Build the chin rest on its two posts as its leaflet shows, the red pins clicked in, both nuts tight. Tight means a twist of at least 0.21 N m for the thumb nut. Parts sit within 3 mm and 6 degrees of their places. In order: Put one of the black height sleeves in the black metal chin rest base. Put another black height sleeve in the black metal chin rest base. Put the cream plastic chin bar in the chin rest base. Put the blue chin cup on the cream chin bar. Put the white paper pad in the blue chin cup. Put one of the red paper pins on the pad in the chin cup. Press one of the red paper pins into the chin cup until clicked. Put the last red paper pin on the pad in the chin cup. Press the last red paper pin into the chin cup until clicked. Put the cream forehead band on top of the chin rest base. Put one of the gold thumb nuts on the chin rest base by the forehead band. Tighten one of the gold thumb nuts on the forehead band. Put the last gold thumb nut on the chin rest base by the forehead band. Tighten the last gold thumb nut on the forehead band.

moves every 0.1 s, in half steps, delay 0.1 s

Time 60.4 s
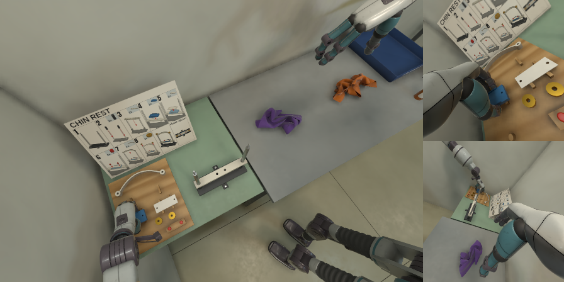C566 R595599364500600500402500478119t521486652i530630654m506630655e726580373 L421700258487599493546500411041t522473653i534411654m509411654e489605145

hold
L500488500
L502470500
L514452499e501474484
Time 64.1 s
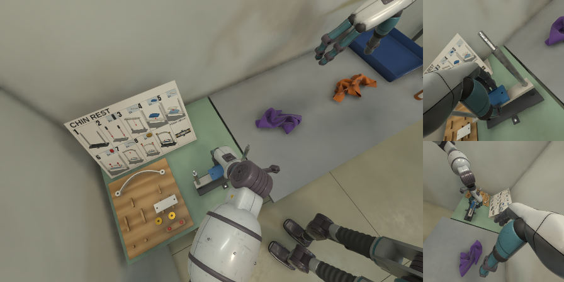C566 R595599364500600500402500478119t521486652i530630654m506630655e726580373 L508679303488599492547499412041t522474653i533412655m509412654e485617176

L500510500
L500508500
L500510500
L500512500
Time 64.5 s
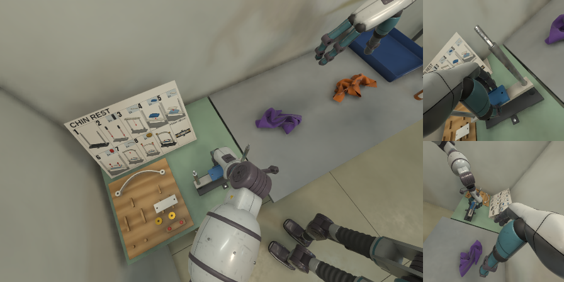C566 R595599364500600500402500478119t521486652i530630654m506630655e726580373 L507681303487599492548499412041t522474653i533412655m509412654e485618176

L502512500
L500510500
Lt501485497m499506499
hold
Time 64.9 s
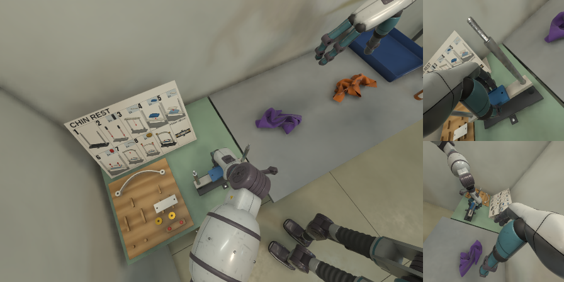C566 R595599364500600500402500478119t521486652i530630654m506630655e726580373 L507683303488599492548499412041t522474653i533412655m509412654e485619176

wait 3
Lt501493499i500504499m500503499
Lt500501500i500501500m500501500
Li500499500m500499500
hold
Lt500500499i500498500m500498500
Lt500501500
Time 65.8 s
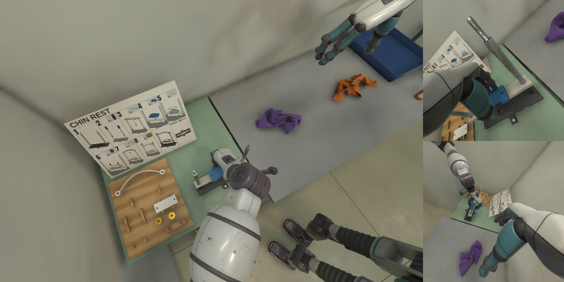C566 R595599364500600500402500478119t521486652i530630654m506630655e726580373 L507683303487599492548499412045t522475653i533410655m509410655e485619176

Lt500504500i500495500m500495500
Li500496500m500496500
Lt500502500
hold
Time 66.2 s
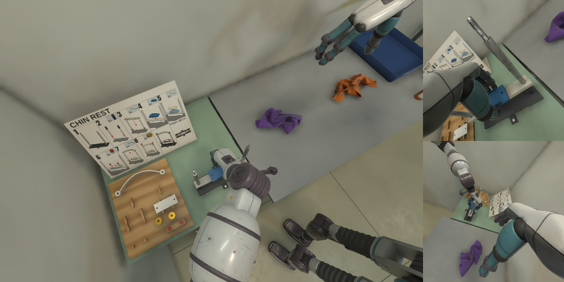C566 R595599364500600500402500478119t521486652i530630654m506630655e726580373 L507683303487599492548499412052t522479653i534406655m509405655e485619176

Lt500502500i500498500m500498500
L500498500t500504500i500496500m500496500
L502484498
L503462492500498498500e492478497
L508454473502496496500
L517460442503490494500
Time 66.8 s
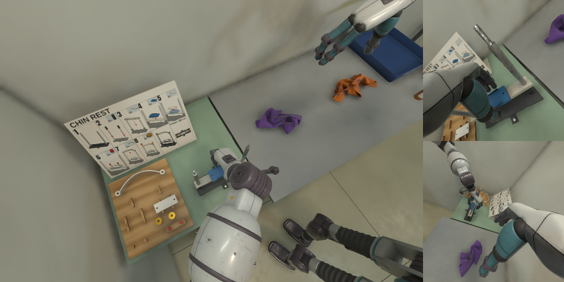C566 R595599364500600500402500478119t521486652i530630654m506630655e726580373 L508677302488599493548499412060t521482653i534402655m509402655e484616174

L523472416507484489500
L521488402509480487500
L511500403511476487500t500502500i500497500m500498500e525478393
L497504416513470487500t500506500i500494500m500494500e525474401
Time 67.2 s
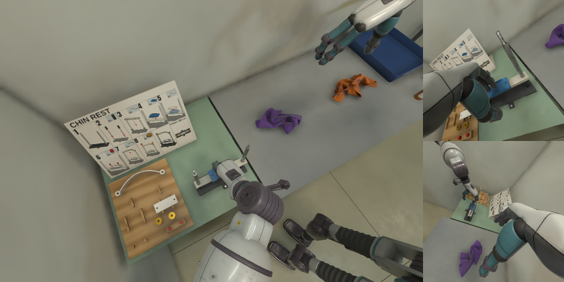C566 R595599364500600500402500478119t521486652i530630654m506630655e726580373 L513673284496600498559500419060t521482653i534402655m509402655e488612153

L478504438513468489500t500509500i500491500m500491500e525476417
L464506455513468491500t500511500i500489500m500489500
L455504466513466491500t500511500i500489500m500489500
L453508468513466491500t500512500i500489500m500489500
